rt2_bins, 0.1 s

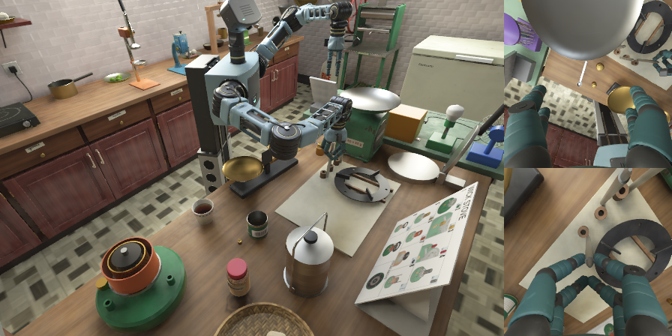R 471 -118 157, 0 -1 -100, 96 30 0, 7, tips 19 -9 131, 19 14 131, -19 6 130, -19 -6 130. L 435 184 418, 0 0 -100, 0 -100 0, 112, tips 19 66 131, 19 -66 131, -19 -66 131, -19 66 131. Base. Camera 405 -1081 815, -23 76 -61, 97 25 -5

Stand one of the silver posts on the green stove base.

0 131 124 147 129 127 123 255 128 128 128 128 127 128 128 127 128 128 129 128 128 128 128 128 128 128 0 128 128 128 128 128 128 128 128 128 128 128 128 128 128 128
